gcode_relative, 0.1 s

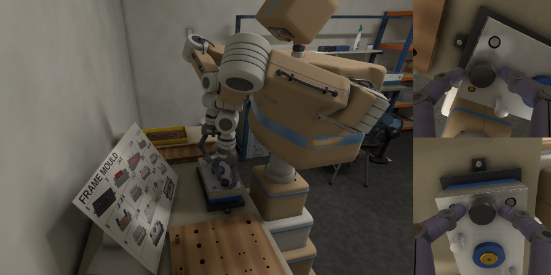R 275 -97 103, 0 0 -100, -99 16 0, 38, tips 0 -27 146, 0 27 147. L 276 88 102, 0 0 -100, 44 -90 0, 39, tips 0 28 146, 0 -28 147. Base. Camera 469 675 605, -19 -86 -47, -98 21 0

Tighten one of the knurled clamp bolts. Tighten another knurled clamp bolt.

T1 G91 G1 X0.0 Y0.0 Z0.0 A0.0 B0.0 C12.6 S37.5
T2 G91 G1 X0.0 Y0.0 Z0.0 A0.0 B0.0 C12.6 S39.1
